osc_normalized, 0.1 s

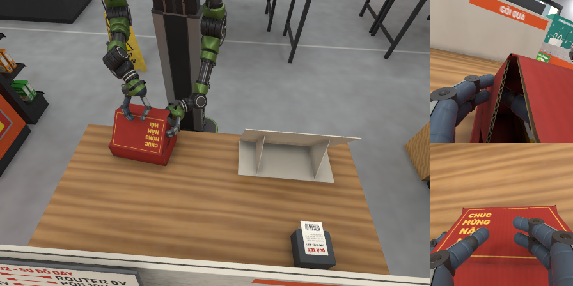R 515 -3 206, 57 9 -81, 7 -100 -6, 30, tips 0 -24 145, 12 23 146, -12 23 146. L 508 101 133, 99 -11 -6, -10 -98 18, 0, tips 0 -3 141, 12 -16 146, -12 -22 146. Base. Camera 1139 430 955, -60 -10 -80, -20 98 2

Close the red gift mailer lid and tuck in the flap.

[-0.017, 0.000, -0.016, 0.000, 0.000, 0.000, 0.52, 0.000, 0.000, 0.000, 0.000, 0.000, 0.000, 0.000, 0.000, 0.000, -0.001, 0.002, 0.000, 0.000, 0.000, 0.000, 1.00, 0.000, 0.000, 0.000, 0.000, 0.000, 0.000, 0.000, 0.000, 0.000, 0.000, 0.000, 0.000]
